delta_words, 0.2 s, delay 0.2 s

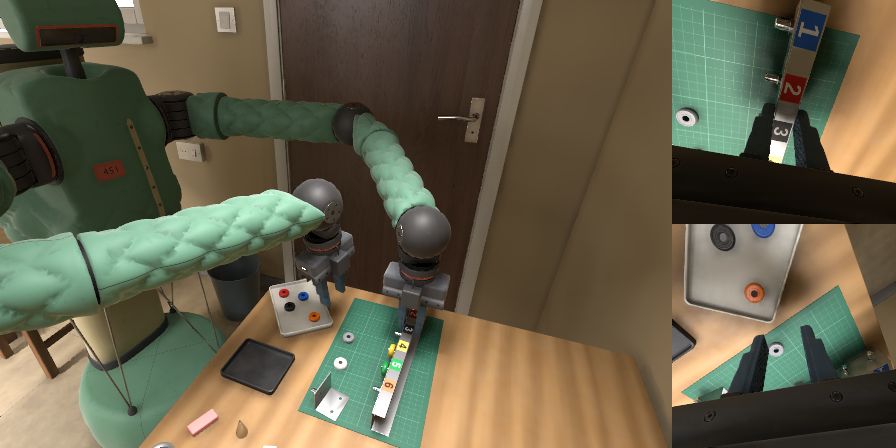R -4 498 590, 13 99 8, 65 -15 74, 35. L 147 535 543, 0 100 0, 92 0 -39, 21. Camera 580, 0 50 87, 100 0 0

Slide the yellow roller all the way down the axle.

R right 27 down 8 near 31 tipnear 11 ccw 5 tipright 12 L down 9 tipaway 0 close 20
